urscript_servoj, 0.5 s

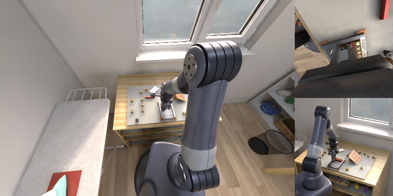R joints -24 39 105 0 37 -86, 407 157 55, 0 0 -100, 94 35 0, 23. Torso joints 509. Base. Head 15 55. Camera 11 173 724, 55 15 -82, 26 -97 0
servoj([-0.4238, 0.6780, 1.8273, 0.0007, 0.6381, -1.5003])
rq_move(201)
set_torso([0.509])
set_base([0.000, 0.000, 0.0000])
set_head([0.2601, 0.9585])

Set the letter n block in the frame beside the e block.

servoj([-0.2886, 0.6296, 1.8586, 0.0014, 0.6559, -1.0505])
rq_move(185)
set_base([0.000, 0.000, 0.0003])
